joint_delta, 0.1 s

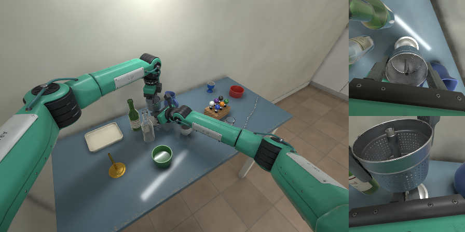R joints 55 18 -71 71 -124 22 0, 771 58 48, 59 68 -44, 76 -65 1, 7. L joints 86 7 -92 49 -93 86 -62, 766 54 126, 2 3 -100, 97 -24 1, 74. Torso joints 634. Base. Camera 139 -6 629, 72 -5 -69, -8 -100 0

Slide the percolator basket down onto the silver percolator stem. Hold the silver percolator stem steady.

R500500501500498500501493 L494498498496499496499490
